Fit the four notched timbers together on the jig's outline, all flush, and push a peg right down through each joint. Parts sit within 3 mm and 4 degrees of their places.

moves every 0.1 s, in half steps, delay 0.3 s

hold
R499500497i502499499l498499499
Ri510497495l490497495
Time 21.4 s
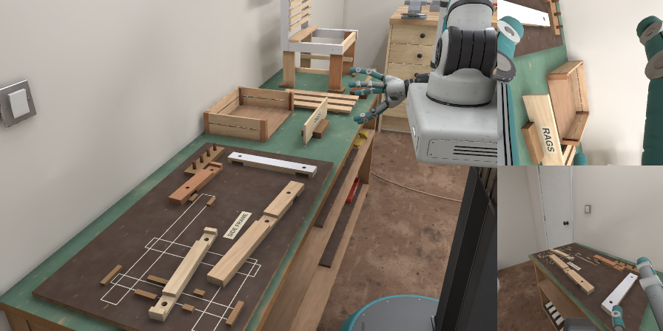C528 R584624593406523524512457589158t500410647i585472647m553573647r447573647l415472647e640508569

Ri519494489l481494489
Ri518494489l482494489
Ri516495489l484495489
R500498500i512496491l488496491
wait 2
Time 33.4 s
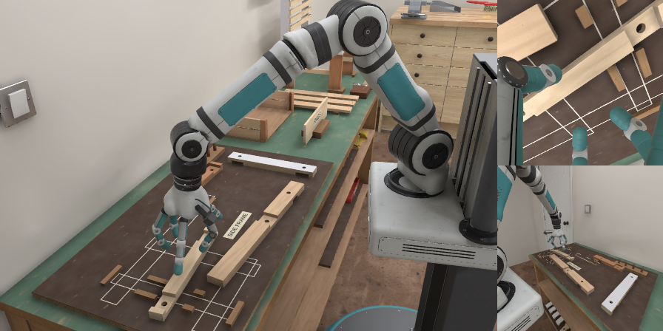C528 R458660454491600498405492531068t500458647i613464629m525534647r475534647l387464629e553545480

hold
R502500501500500500500
hold
hold
hold
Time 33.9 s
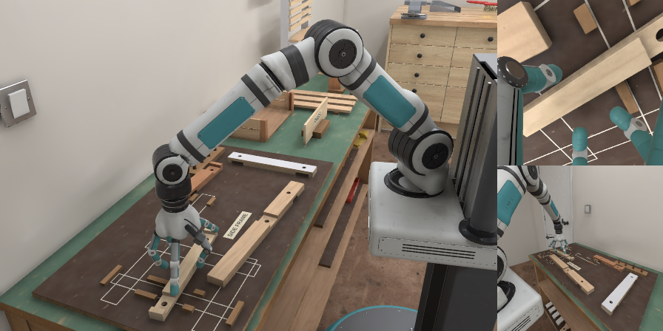C528 R456669453500600500405500531068t500458647i613464629m525534647r475534647l387464629e541555477

hold
R502496501
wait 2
R502514501t500502500m499499500r501499500
R501530503t500505500m497496500r503496500
R503530503t500508500m495494500r505493500
R504520501t500510500m494492500r506492500
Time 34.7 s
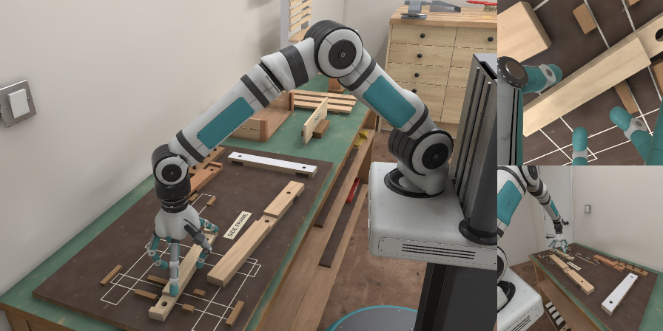C528 R456670453500600500405500531068t500458647i613464629m525534647r475534647l387464629e541555476

R502510501t500511500m493491500r507491500
Rt500511500m493490500r507491500
Rt500511500m493490500r507490500
Rt500503499m499498499r501498499
Rt500513492i496501503m494491494r506491494l504501503
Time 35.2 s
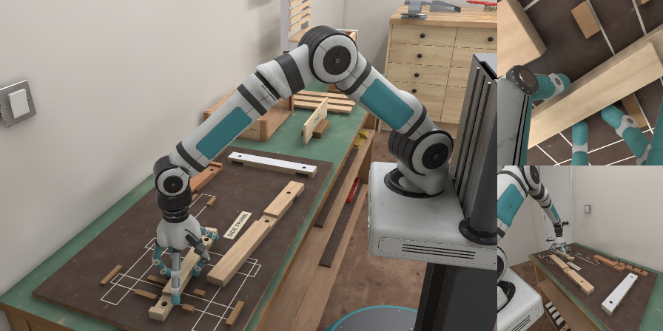C528 R456676453500600500405500531043t500471647i613464629m518524647r482524647l387464629e538557476

Rt500524484i494502505m489483487r511483487l506502505
R504488501t500528481i494502505m486479485r514479485l506502505
R504474501502498501500i494502505m489480487r511480487l506502505
R502448501t500528483i494502505m491479488r509478488l506502505
R501428498503496499500t500527483i494502504m492478488l506502504
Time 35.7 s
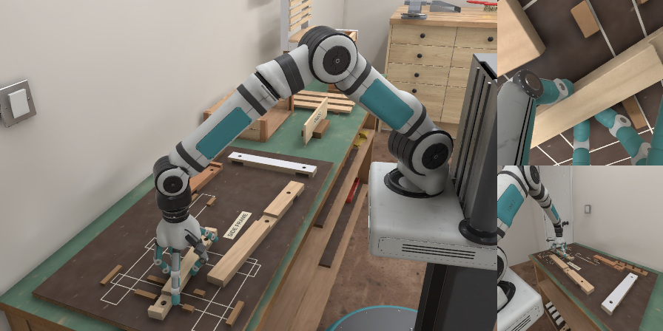C528 R456676453500600500405500531031t500476646i608465633m512520645r488520645l392465633e538557476

R500430494503484499500i494502504r508478488l506502504
R500446487502468501500i493502504m492477488l507502504
R498470482502452501500i493502504m493477488r507477488l507502504
R496488477501440498500i493502504l507502504
R495498473501434498500
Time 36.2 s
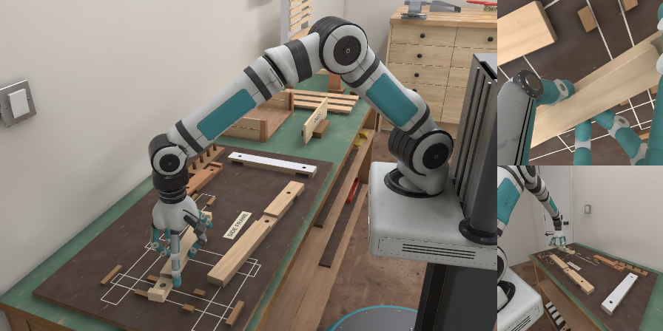C528 R456661452500600502402500522030t500477645i600468639m511520645r489520645l400468639e543553476

R496498471500432500500i495502503m494477487r506477487l505502503
R498496471499430502500
R497496473499430502500
R497498473500432500500t500528482i498500501m495477487r505477487l502500501
R497500473500432500500
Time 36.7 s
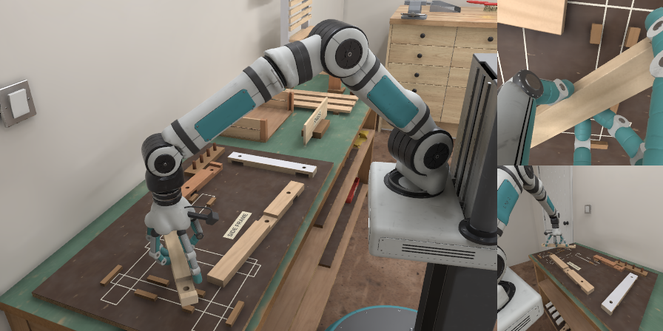C528 R454659445499600502407500463030t500476646i591470644m511520645r489520645l409470644e543554474

R496508475500438500500m495477488r504477488
R498518478500446500500
R499538485500462500500
R500554494500478500500m496477488r503477488
R503546499
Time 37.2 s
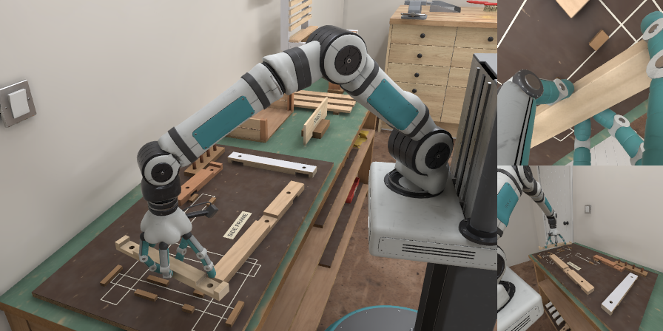C528 R452661437498600501447500415030t500476646i589471645m511519645r489520645l411471645e541556470

R502526501499498502500m497477488r502477488
R502508501
R501500503
Rm498477489r501477489
hold
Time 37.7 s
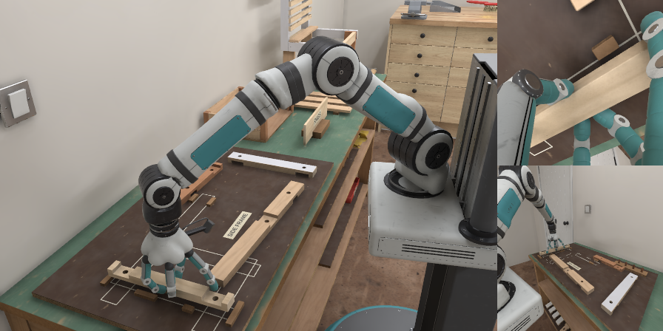C528 R452672435498600501461500408030t500476646i589471645m512519645r489519645l411471645e538561468

R504496501499500502500
R504498501493500508500t500529481m499476489r501477489
R503500503487500512500
R502502505490500509500
R502504501m500477489r499476489
R503506499
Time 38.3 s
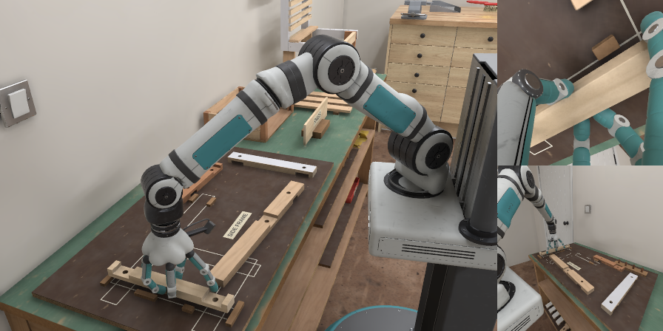C528 R452672435495600499460497408030t500476646i589471645m512519645r488519645l411471645e539559469

R502506501
R505504504
R509502503m501476490r499477490
R506502500505500498500
R504506500509500493500
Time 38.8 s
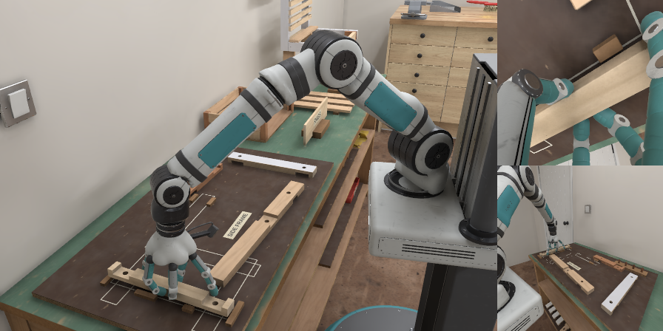C528 R452674435491599495461492408030t500476646i589471645m512519645r488519645l411471645e539558470

R503508499512500490500m502476489r498476489
R503508499510500491500
R502508501507500494500
R502506501
Rm503476490r497476490
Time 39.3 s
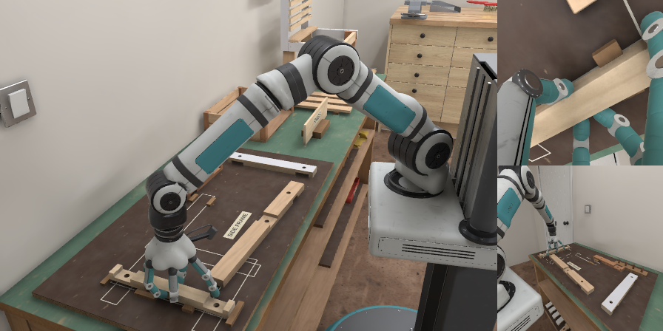C528 R452675435496600500460499408030t500476646i589471645m512519645r488519645l411471645e537561468

hold
hold
R503502503496500499500t500516492m501488496r499488496
R501500503492500497500t500501500m499500500r501500500
R501498503t500499500m501500500r500501500
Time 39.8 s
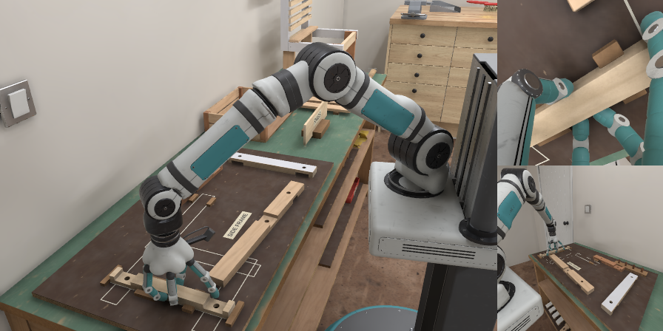C528 R452677435498600503461502408030t500475646i589471645m512519645r488518645l411471645e536563467

R504496501m501500500r499500500
R504490501t500500499m501500499r498500499
R504476501t500500499m501500499
R505446504499498502500t500496500i502500499m504504500r496504500l499500499
R507420509497496508500t500491500i512496493m508508501r493508501l488496493
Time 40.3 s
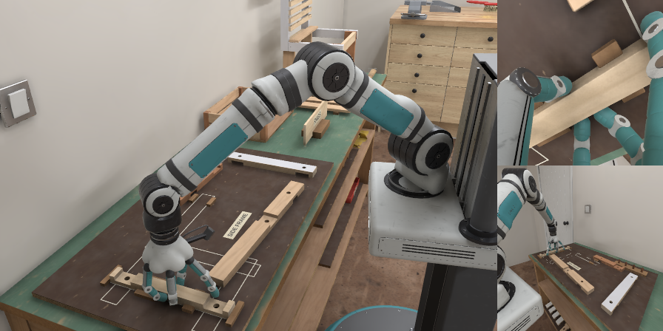C528 R452676435500600500461500408034t500473647i589471645m512521646r488520646l411471645e536563467

R518418521492486521500t500488500i513496492m509510501r491510501l484495491
R533432533490478533500t500488500i513496492m509511501r491511501l484495490
R542448541493472538500t500489501i512496492m508510501r492510501l488496491
R550472550497464542500t500491501i509497493m507509501r493509501l492498493
R553488558502460548500t500494500i508498494m505506500l494498495
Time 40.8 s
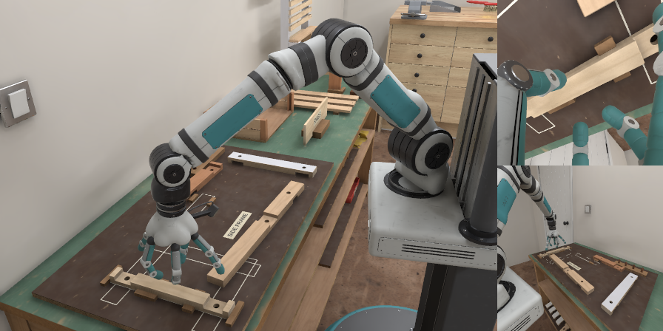C528 R455660438489599496468492405056t500462646i599468639m520528646r480528646l399467638e545553471

R561494567508456543500
R570498577519452535500
R576500583529448526500i504499496
R577500586538446512500
R576500588543446499500i503499497
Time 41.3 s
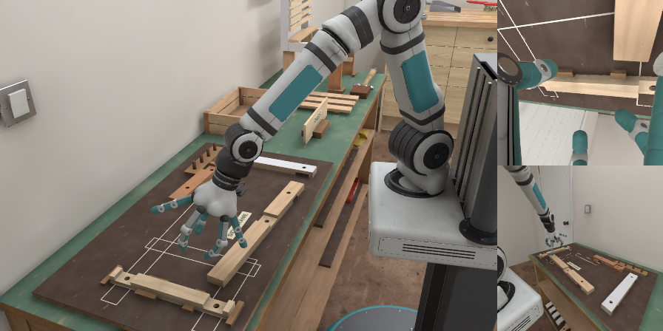C528 R468654453454588486510489401080t500451647i610465632m528539647r472538647l388463630e571536484

R573500586540446483500
R568500582540446468500l500500499
R563510578532446452500
R558526575524448441500l499500499
R543548558517460449500
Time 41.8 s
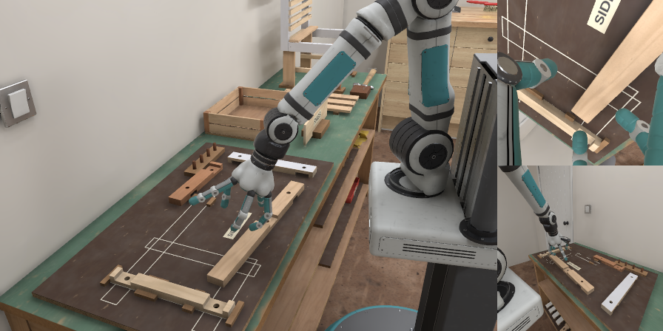C528 R489654477459591493559520421081t500451646i611464631m529539646r472539647l388463630e590531491

R526566535508476467500l498499498
R513556517504488484500l496499496
R504534506l497499497
R504514501
R504504501l497499497
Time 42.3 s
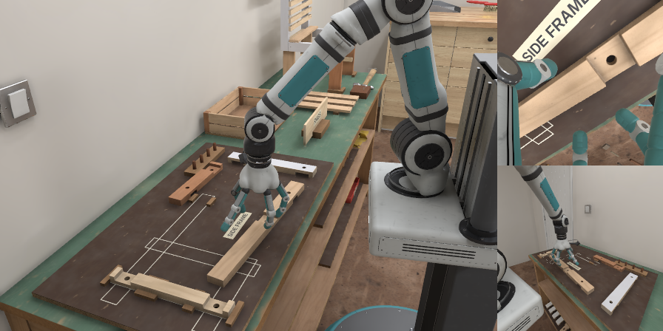C528 R502666491499600500587501451081t500451646i611464631m529539646r472539647l390464632e578533492

R501498503500500500500
hold
R502500501t500501500i502499498m499499500r501499500l498500498
R502512501t500504500m497497500r503496500
R502526501498502499500t500508500m495494500r505493500
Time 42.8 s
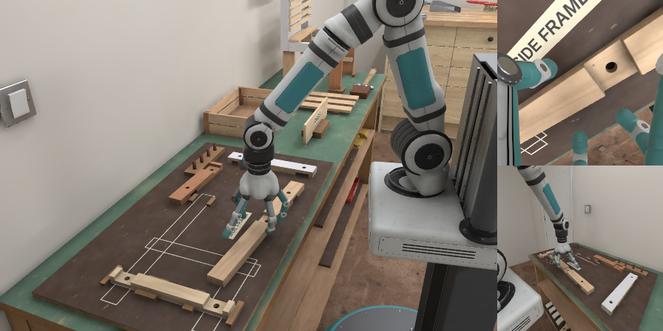C528 R502669492500600500588501452081t500451646i611464631m529539646r472539647l389464631e574534492

R501530503t500510500m494492500r506491500l498499498
R501524503t500511500m494491500r507491500
R502512501t500511500m493490500r507491500
Rt500511500m493490500r507491500
Rt500510500m493491500r504495500
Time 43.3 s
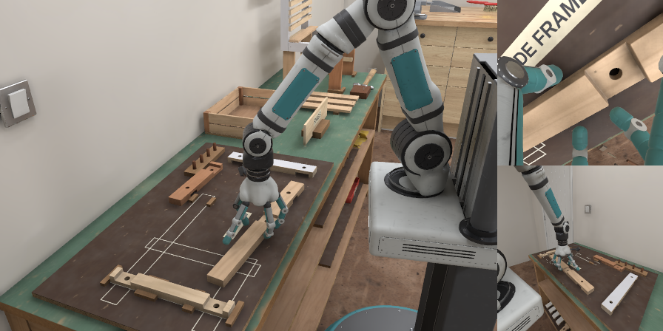C528 R502675492500600500587500451063t500460647i613464629m524533647r477531647l390464632e570536492

Rt500508496i499500501m497495497r504493496l499500499
Rt500519489i497501503m492487491r510484490l502501502
Rt500529482i494502506m487479486r515477485l505501504
R501490503503500499500t500529483i492502507l507502506
R501478503t500529483i493502506m490479489r511477488l507502505
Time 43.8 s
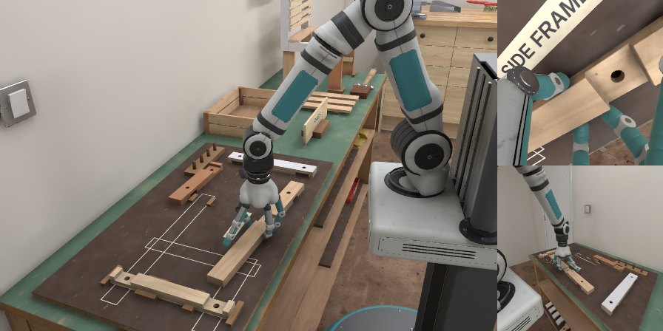C528 R502676491500600500587500451046t500469647i612464630m517525647r483525647l389464631e568536492

R500454500503502497500i494502505r509476488l506502505
R497428501505504498500t500529483i495502504m492478489r508476488l505502504
R486428503505514498500r507476488l506502504
R472442507503526497500m493478489r507475488l502501501
R454466509503542499500
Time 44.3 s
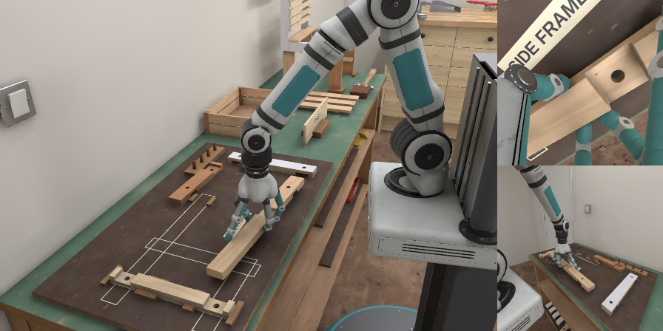C528 R502669492502600502587499450041t500470646i603466638m514524645r487525645l398467638e571535492

R440486512501558498500i498501501m494477489r506475488l502501501
R436498513500566500500r505474488l505502503
R434500512500566500500
R437496509500568500500i496501502m495477489r505474488l505502503
R442496508500568500500i495502503r504474488
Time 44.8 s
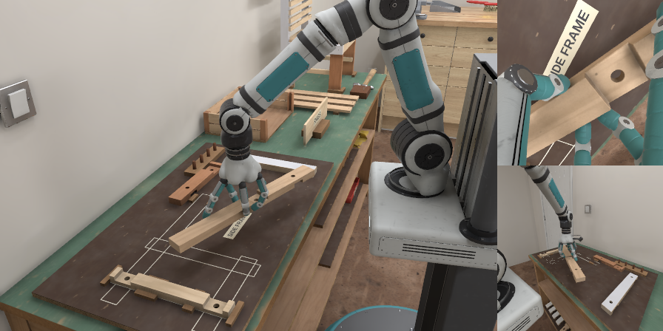C528 R490659494505600503562499421041t500470646i600467640m514524645r487524645l402468641e571535492

R444498507501568503500
R444498507501568503500i494503503m496477490
R449496507500568500500
R451496505500568500500i495503503m497477489r503474488
R454498504499568502500i494503503
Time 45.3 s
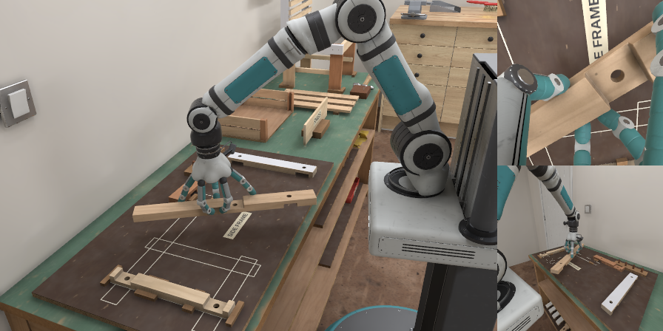C528 R472659496506600500501500400041t500470646i597467641m514524645r486524645l405468642e556542493

R454498502499568502500
R458496499500568500500m498476490r502473489
R462496499500568500500
R464496500499568502500m499476490r501473489
R465496498499568502500
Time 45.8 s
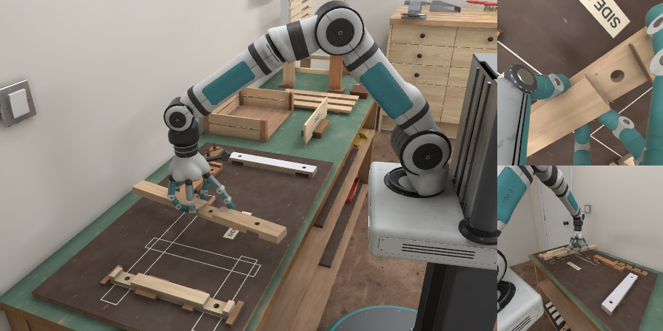C528 R458659496505600496439500421041t500470646i592468643m514524645r486524645l405467642e546548495

R467496496500568500500
R472498496500568500500m500476490r500473488
R474498495500568500500
R477496494500568500500m501476490
R479498492499562502500
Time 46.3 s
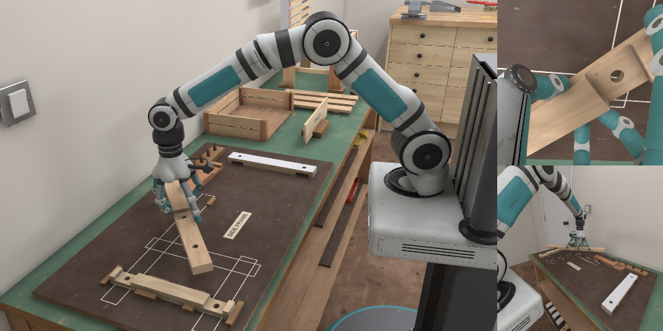C528 R448659495502600495403501475042t500470646i592468643m514524645r485524646l405467642e540554495

R483506494499554502500
R491522497500540500500m502476490r499473488
R496540499500524500500
R498538499499512502500
R502524501t500530482m503476490r498473488
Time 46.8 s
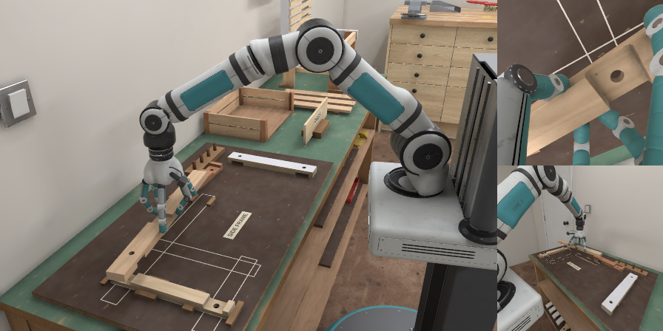C528 R441661493499600495405500532042t500470646i592468643m515524645r485524646l406467642e536557494

R502508501
R504502501m504475490r497473488
hold
hold
R502496501m505476490r496473489
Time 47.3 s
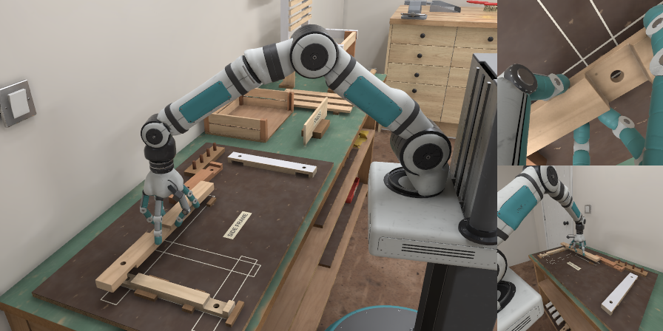C528 R441669493498600495408500540042t500470646i592468643m515524645r485524646l406467642e534560494

R502500501503500499500
R504504501
R504506501503500499500
R503506503m506475491r495472489
R502506501
R502506501
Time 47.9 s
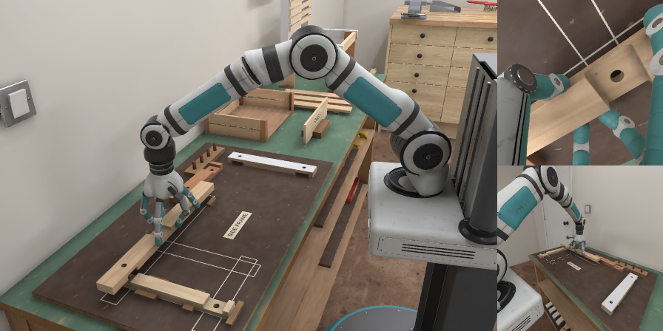C528 R441670493499600496408500540042t500470646i592468643m515524645r485524646l406467642e533561494

R502508501
R502508501m506475490r494472489
R502508501
R504508501
R504506501
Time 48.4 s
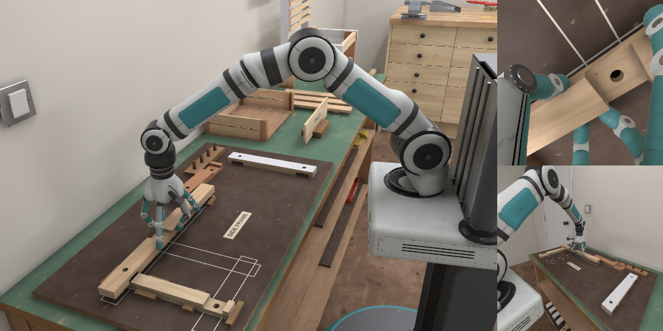C528 R441673493499600497408500540042t500470646i592468643m516524646r484524646l406467642e532562494

R501506503
R502508501
R502508501
Rm507475491r494473490
hold
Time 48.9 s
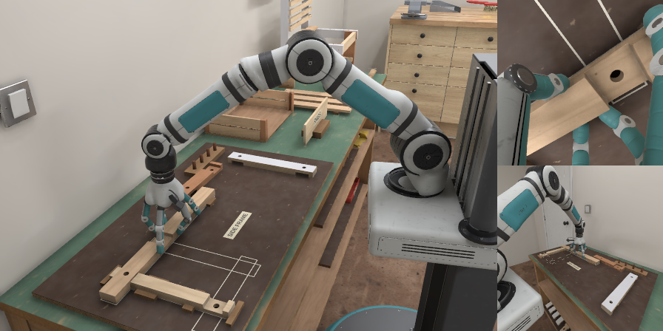C528 R441676493499600497408500540042t500469646i592468643m516524646r484524646l406467642e531563494

hold
R502502501503500499500t500519491i498502501m503485495r498483495l501502501
R502500501505500498500t500503499i500501500m500497500r499497500l500501500
R504500501505500498500t500499500i500501500m500501500r499500500l499500500
R504498501i500501500r499500500l499500500
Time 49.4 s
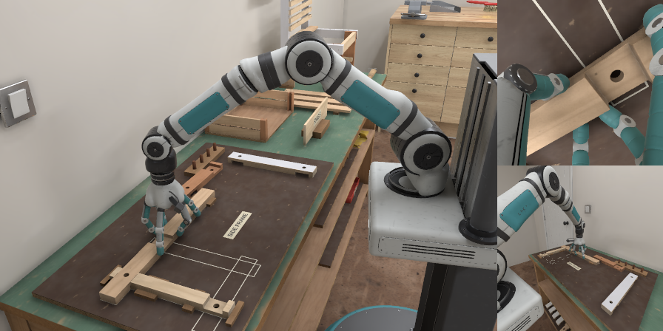C528 R441676493499600497408500540043t500469646i591467643m517524646r484524646l406467642e531564494

R504490501t500500499m501500499r499500499l500501500
R503476503t500499500m502500500l501501500
R502446505499500502500t500497500m503502500r497502500
R505420510501500509500t500492500i509499496m506506500r493507500l492498495
R511416529501500526500t500489500i512498493m508509500r492510500l487497491
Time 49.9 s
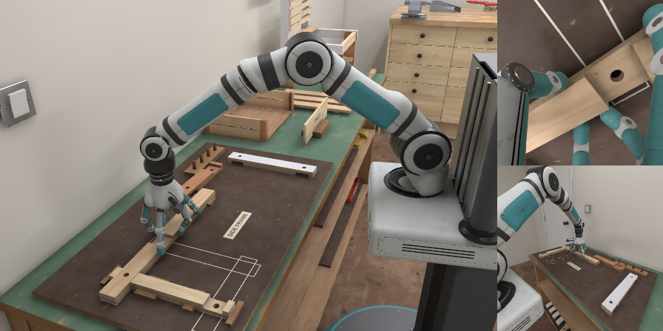C528 R441675493500600500408500540047t500467646i591467643m517526646r483526646l405467643e531564493

R515426552501502543500t500488500i516497490m508510500r492511500l487498491
R521448582504504553500i512497492m506508500r494508500l489498492
R527474608510504555500i509498493l493499494
R527492623512504538500i505499496l496499496
R523498628511506517500i503499497r499501500l497500498
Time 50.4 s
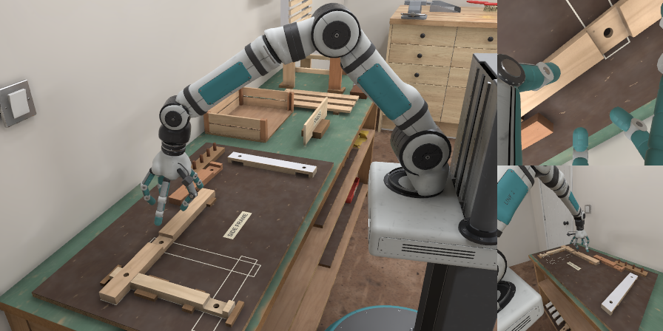C528 R442656502476597501411477540073t500454646i605465635m526535646r475536646l394465634e545549495

R520500631508506495500
R521500629504506478500l499500499
R517506615497504463500i503499497
R512520594488504451500i503499498
R508534576486504450500
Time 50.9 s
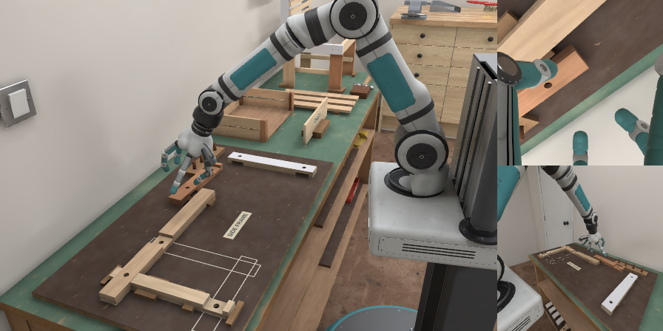C528 R448654536459591511419459541080t500452646i610464631m528539646r472539646l387464629e557542504

R509554552488502462500i502500498
R506560530490500475500
R504544512496500488500
R503524503
hold
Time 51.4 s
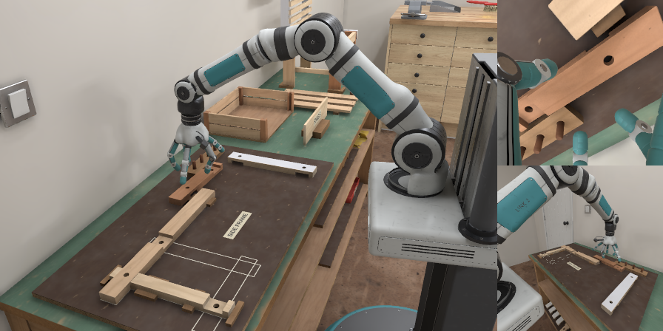C528 R452665557497600501411497545080t500452646i612463630m528539646r472539646l387464629e541558518

hold
hold
hold
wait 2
R501498498
hold
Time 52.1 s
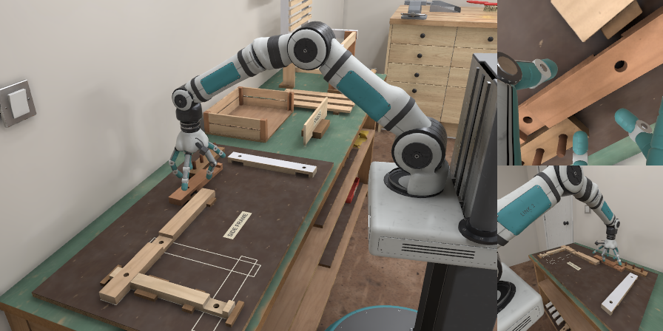C528 R452670558500600500411500545080t500452646i613464629m528539646r472539646l387464629e537563521

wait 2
R502516501t500502500m499498500r501498500
R503532499t500506500m497496500r503495500
R503532499t500509500m495493500r505492500
R502520501t500510500m494491500r506491500
R502508501t500511500m493491500r507491500
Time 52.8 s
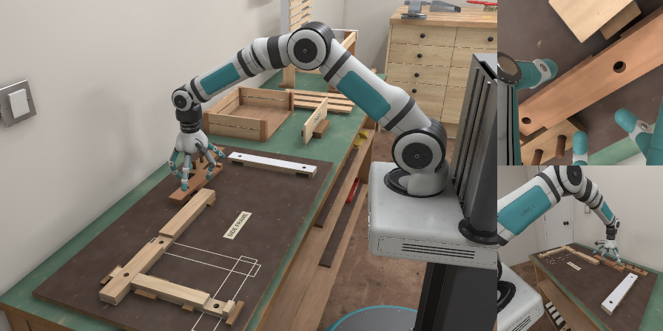C528 R452671558500600500411500545080t500452646i613464629m528538646r472539646l387464629e536564521

Rt500511500m493491500r507491500
Rt500511500m493491500r507491500
Rt500502500m499499500r501499500
Rt500512494i496501503m495492496r506491495l502500502
Rt500523487i494502505m490483490r511483489l504501504
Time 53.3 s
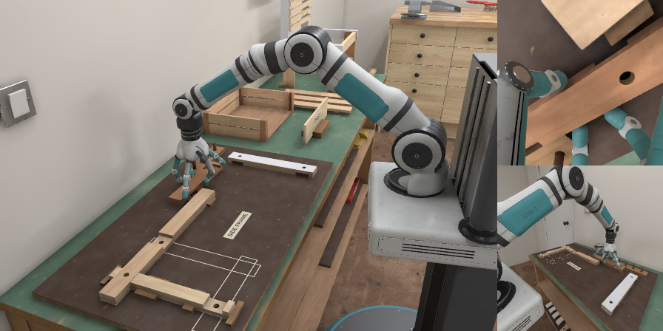C528 R452676558500600500411500545051t500467646i613464629m520527646r480527647l387464629e535566521

R502490501t500528483i494502505m486479487r514478486l506502505
R503474499i494502505m488479488r511479488l506502505
R503448497t500528483i494502505m489478488r510477488l506502505
R505428491t500528484i494502504m491477488l506502505
R511430470i494502504r508476488l506502504
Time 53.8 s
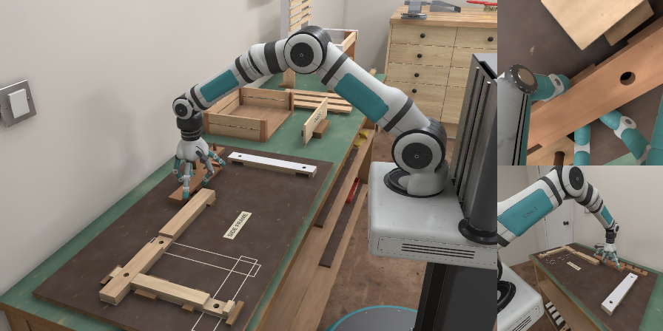C528 R452676558500600500411500545043t500470646i608465633m515525645r486525645l391464632e535566521

R516446444498498499500i493502504m492477488r508476489l506502504
R522470412i493502504m492476488l506502504
R528488389i493502504m493476488r507476488l507502504
R532496378500498500500l507502504
R533498376i495502503r507475488l506502503
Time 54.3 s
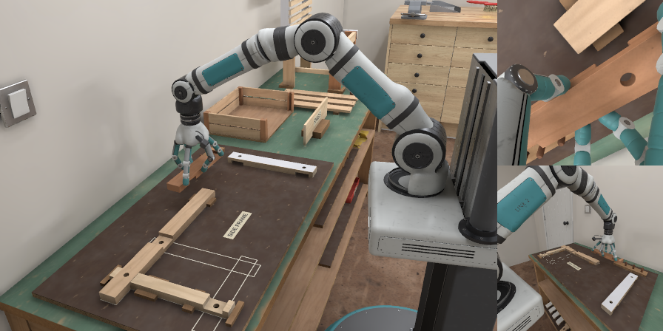C528 R454660551500600500411500545042t500471645i599468639m514525645r486525645l400467639e541557516

R533498376i495502503m494475488l505502503
R533498376497498501500
R534496374
R533496376498498499500m496475488r506476488
R533498376
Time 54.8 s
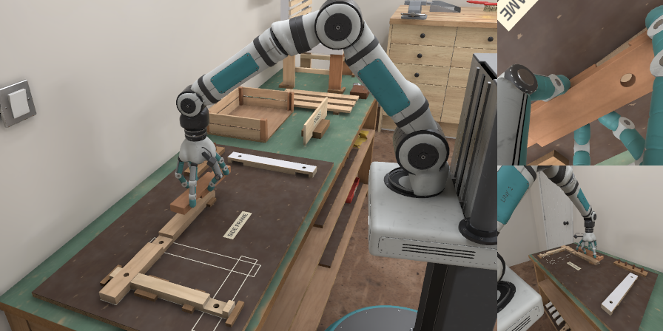C528 R462659518500600500410500544042t500470645i592469643m514525645r485524645l409470644e550546502

R531498375498498499500
R533496376
R533496376500498500500m497475489r505475489l501500500
R533498376
R532498378498498499500
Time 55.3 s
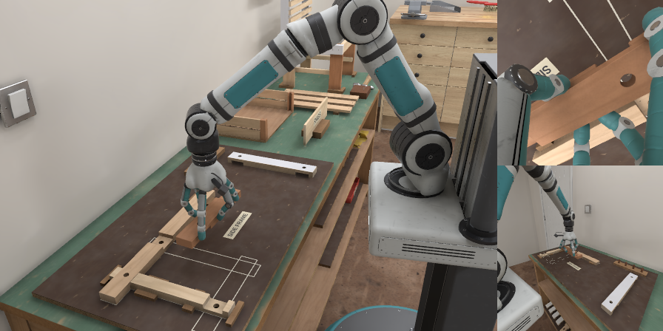C528 R470659482500600500409500542042t500470646i591469644m514525645r485524645l410471645e557542489

R530502390m498475489r504475489l501501500
R526510405497498501500
R518530434
R509544463498498499500t500529483m499475489r503476489
R505540487
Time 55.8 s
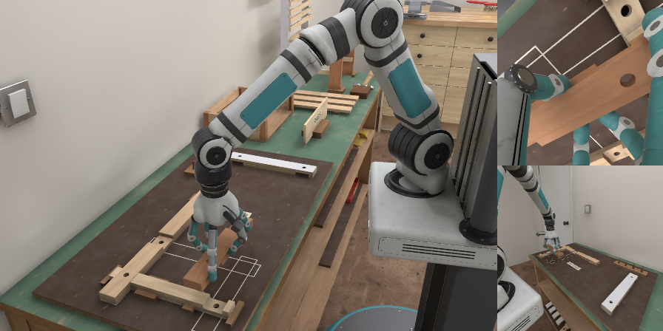C528 R479660448500600500409500541042t500470646i591469644m514525645r485524645l410470645e560541478

R503524497m500474489
R504508501
hold
Rm501474489r502475489
hold
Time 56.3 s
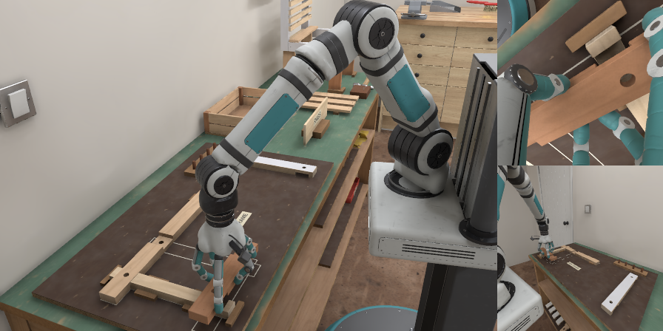C528 R481669438500600500408500540042t500470646i591469644m515525645r484524645l411471645e556545472

hold
Rm502474490r501476490
R501498503
hold
hold
Rm503474490r500475490
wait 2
R502500501
R502504501501498498500m504474490r499475490
R502506501501498496500
R502508501
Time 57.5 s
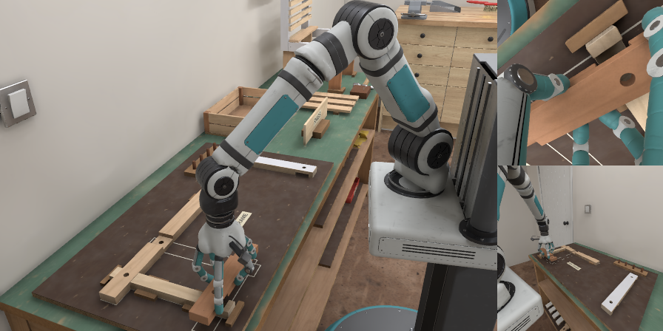C528 R481669438500600500408500540042t500470646i590469644m515524645r484524646l411471645e555545472

R504508501
R504506501m505473490r498476490
R501506503
R501508503
R502508501
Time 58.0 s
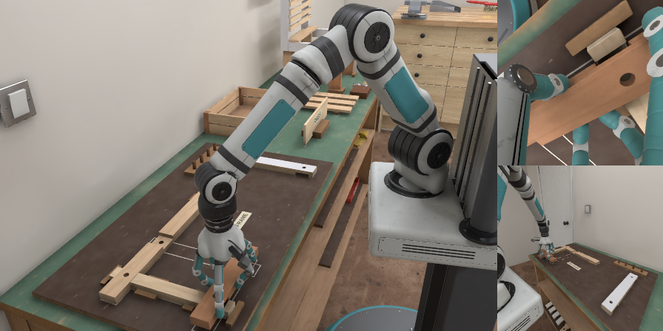C528 R481672438502600500408502539042t500470646i590468644m515524645r484524646l411471645e554546471

R504508501m506473489r497476490
R504508501
R502508501
R502508501
R502506501
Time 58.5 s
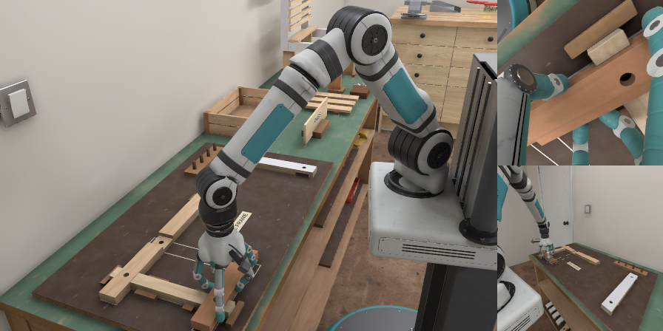C528 R481675438502600500408502539042t500469646i590468644m516524646r484524646l411471645e552547471

R502504501m507473490r496476491
hold
hold
R503500503499498502500t500516493i499502500m500487496r499488496
R503498503499500504500t500501500i500501500m499500500r501500500
Rt500499500i501500500m500501500r500501500
